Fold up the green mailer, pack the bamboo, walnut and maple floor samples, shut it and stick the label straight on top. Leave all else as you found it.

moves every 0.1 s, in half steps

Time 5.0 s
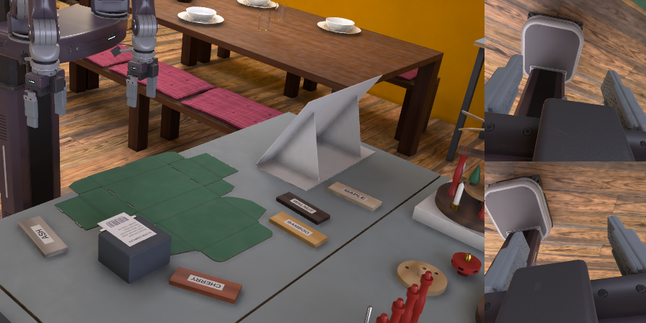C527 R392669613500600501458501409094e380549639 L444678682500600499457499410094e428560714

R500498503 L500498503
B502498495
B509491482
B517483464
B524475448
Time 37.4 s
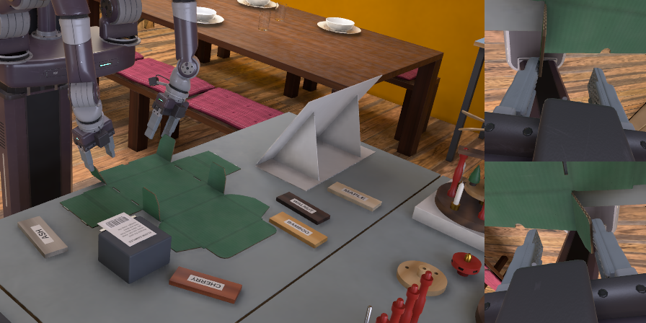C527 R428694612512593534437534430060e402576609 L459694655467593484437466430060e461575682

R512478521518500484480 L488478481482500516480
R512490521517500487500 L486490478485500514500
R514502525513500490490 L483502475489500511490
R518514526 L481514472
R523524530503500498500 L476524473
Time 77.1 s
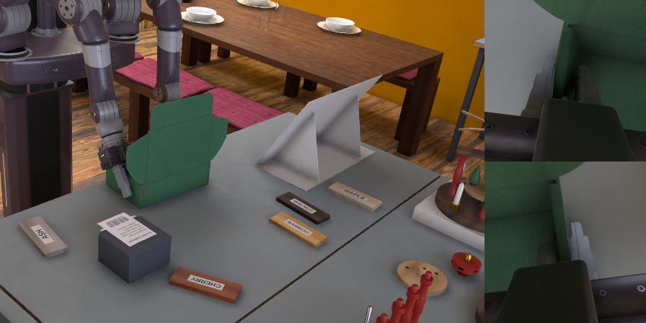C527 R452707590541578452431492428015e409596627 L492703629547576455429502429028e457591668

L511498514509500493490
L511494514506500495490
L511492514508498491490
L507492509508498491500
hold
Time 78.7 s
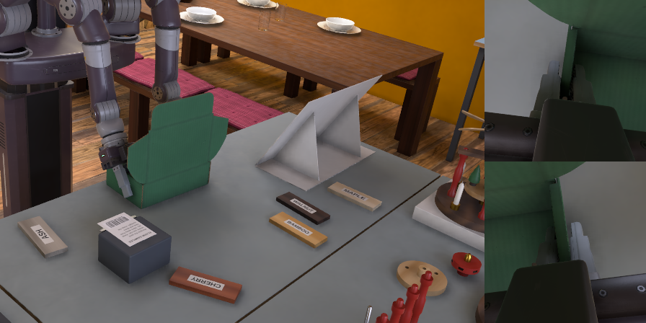C527 R453707590541578453431492428015e409596627 L494702631550576460430509430016e455590667

L502522503
L502524503500500500494
L502514503
L502504503
L502502503
L502500503502500499494
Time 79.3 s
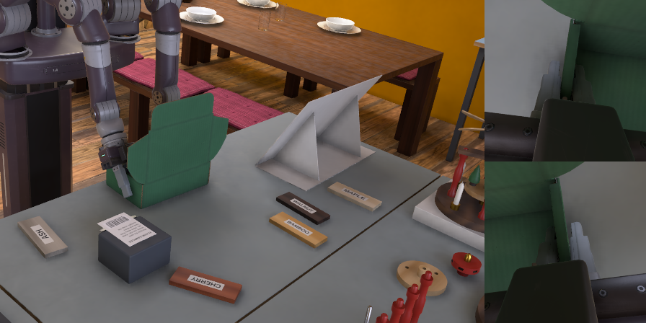C527 R453707590541578453431492428015e409596627 L494705631550576459430508430015e456593667

hold
L502504503
L502512503
L502520503
L502528503
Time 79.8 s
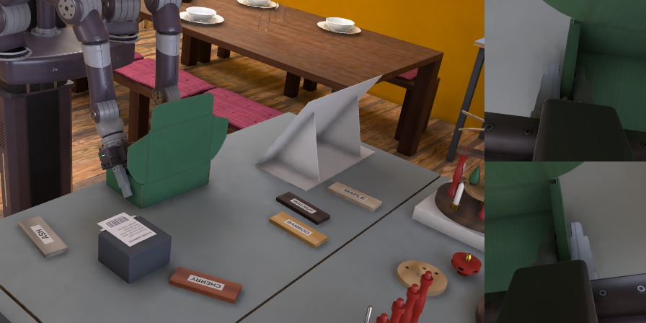C527 R453707590541578453431492428015e409596627 L494705631550576458430507429016e456593667

L502532503503498498504
L502532503
L502532503
L502532503
hold
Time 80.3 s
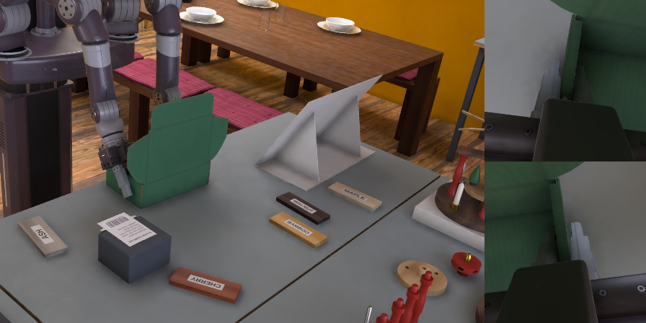C527 R453707590541578453431492428015e409596627 L494706631549577459430507429015e457594666

hold
R495506496494500499510 L504528502499500493510
R495506496494500499507 L504528502499500493507
hold
hold
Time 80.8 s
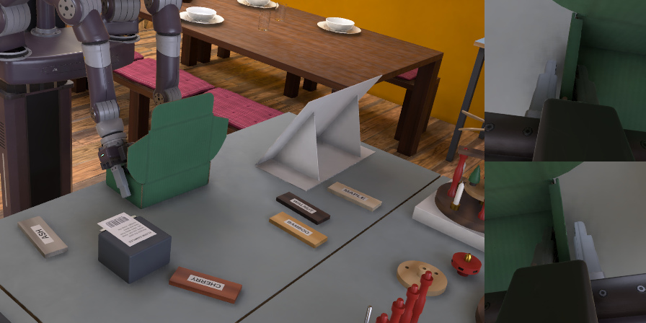C527 R452706590541577452431491428022e409596627 L494707631548579461430508430022e457594666

R497506500496500498508 L504522499497500492508
R497500500 L504510499
R497492500497500500500 L504494499494500492500
R496486501 L504482499
R494478502498500497506 L500472500492500493507
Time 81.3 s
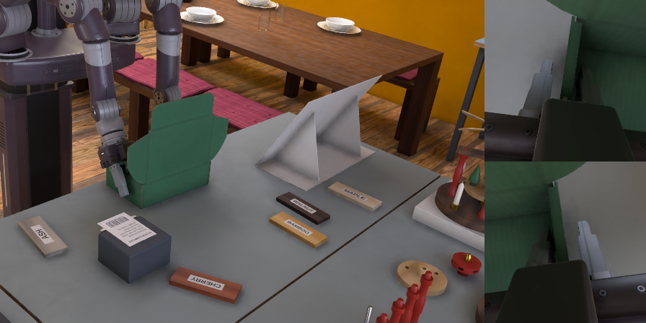C527 R452705589540577451431490428037e409595628 L494705631549578461430509430037e456593667

R487466513501502494500 L490458510493500498500
R476454524504500495513 L477448523491500502513
R463438534508500494500 L467436536492500506500
R452428542511500494516 L458428548493500511515
R443426547512500496500 L453426557495500514500
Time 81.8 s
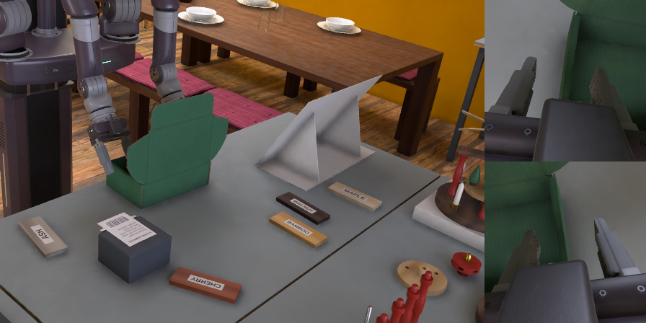C527 R443690597544578455430498428065e401581632 L487690639545577456429501429065e453579674

R436432547514500499515 L451430564498500514515
R434438546517500502500 L452438565502500516500
R436448542516500505505 L456448564505500516505
R451462531512500503500 L468462550504500512500
R468476520510500503500 L479476532502500509500
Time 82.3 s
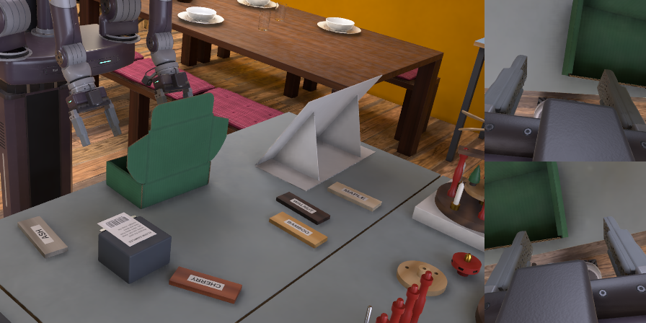C527 R429677607543583465430506428085e385564638 L476676654536583457429494430085e447561688

R485490509 L491490515
hold
R500500500
hold
R498498501 L500494500
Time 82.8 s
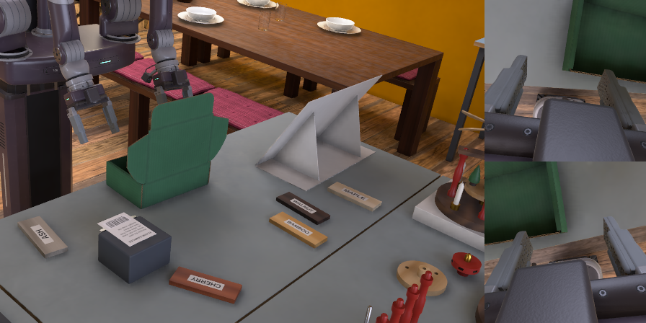C527 R428676608543584466430506429085e383562638 L476676655535583457429493429085e447559690

R499488496501500502500 L507478499503498500500
R500476487502500503500 L518456497507498502497
R502454476504500505500 L531422491509498505500
R503434465506498508497 L543394487513498507500
R504420456509498511500 L552378485516496508500
